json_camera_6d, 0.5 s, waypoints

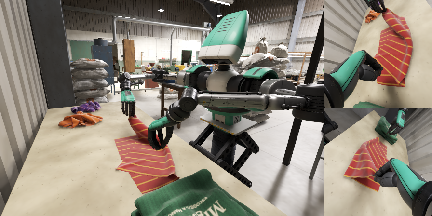R -176 34 923, -2 96 29, 39 28 -88, 0, tips 15 45 124, 22 53 126, 3 49 125, -13 47 121, -28 49 109. L 1 139 595, -1 96 29, 82 18 -55, 0, tips 13 -44 122, 23 -50 126, 4 -51 125, -12 -51 122, -27 -53 109. Base. Camera 1268, 1 -96 -29
{"right": {"position": [-0.176, 0.034, 0.923], "rotation": [0.922, -0.100, 0.374, 0.387, 0.276, -0.880], "gripper": 0.000, "thumb": [0.015, 0.045, 0.124], "index": [0.022, 0.053, 0.126], "middle": [0.003, 0.049, 0.125], "ring": [-0.013, 0.047, 0.121], "little": [-0.028, 0.049, 0.109]}, "left": {"position": [0.001, 0.139, 0.595], "rotation": [0.576, -0.231, 0.784, 0.818, 0.176, -0.549], "gripper": 0.000, "thumb": [0.013, -0.044, 0.122], "index": [0.023, -0.050, 0.126], "middle": [0.004, -0.051, 0.125], "ring": [-0.012, -0.051, 0.122], "little": [-0.027, -0.053, 0.109]}, "base": [0.000, 0.000, 0.000]}

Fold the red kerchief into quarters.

{"right": {"position": [-0.216, 0.082, 0.914], "rotation": [0.922, -0.096, 0.375, 0.387, 0.277, -0.880], "gripper": 0.000, "thumb": [0.021, 0.082, 0.102], "index": [0.019, 0.028, 0.114], "middle": [0.005, 0.039, 0.120], "ring": [-0.013, 0.047, 0.121], "little": [-0.028, 0.049, 0.109]}, "left": {"position": [-0.038, 0.188, 0.586], "rotation": [0.575, -0.227, 0.786, 0.818, 0.177, -0.547], "gripper": 0.000, "thumb": [0.014, -0.044, 0.122], "index": [0.023, -0.050, 0.125], "middle": [0.004, -0.050, 0.125], "ring": [-0.012, -0.051, 0.122], "little": [-0.027, -0.052, 0.109]}, "base": [0.000, 0.000, 0.000]}
